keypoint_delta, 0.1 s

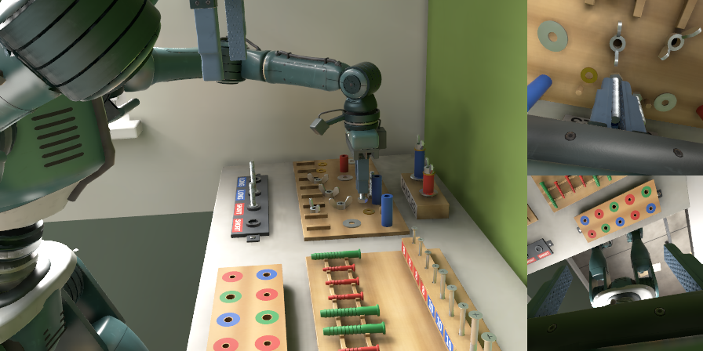R -50 104 651, 0 100 0, -18 0 -98, 110. L 163 432 1043, 0 100 0, 0 0 100, 9. Base. Camera 1333, -3 36 93, 100 7 0

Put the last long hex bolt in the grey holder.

R500500500 L497471502500501493501501509
